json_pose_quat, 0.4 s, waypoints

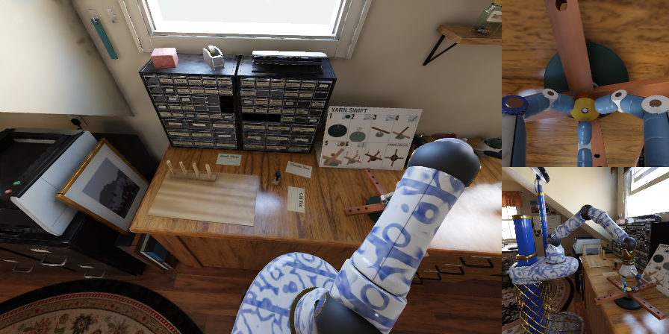R 533 -290 74, 3 1 -100, -95 31 -2, 29, tips 0 -23 132, 18 11 131, -21 11 132. Base. Camera 13 172 785, 61 16 -78, 26 -97 0
{"arm": {"position": [0.533, -0.290, 0.074], "rotation": [0.012, -0.589, 0.808, -0.005], "gripper": 0.029, "thumb": [0.000, -0.023, 0.132], "index": [0.018, 0.011, 0.131], "middle": [-0.021, 0.011, 0.132]}, "base": [0.000, 0.000, 0.000]}

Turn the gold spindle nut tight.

{"arm": {"position": [0.533, -0.292, 0.070], "rotation": [0.008, -0.576, 0.818, -0.006], "gripper": 0.014, "thumb": [0.000, -0.020, 0.130], "index": [0.015, 0.009, 0.130], "middle": [-0.016, 0.008, 0.130]}}
